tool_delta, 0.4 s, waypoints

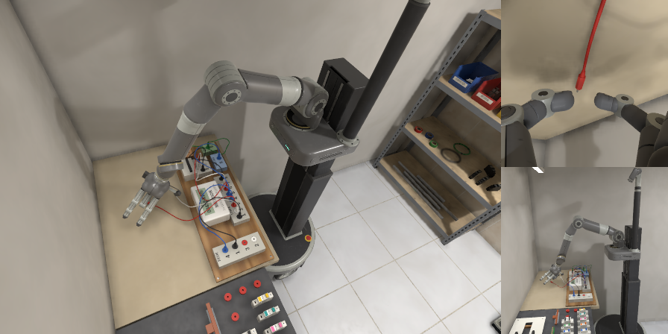R -336 1052 659, -45 89 -4, -24 -16 -96, 25, tips 0 -25 158, 30 125 157, 0 23 160, -30 124 157. Base. Camera 1952, 8 76 64, 99 -11 0

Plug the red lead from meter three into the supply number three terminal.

R513497529499495497501t500500500i500500500m500501500r500500500 B500500500
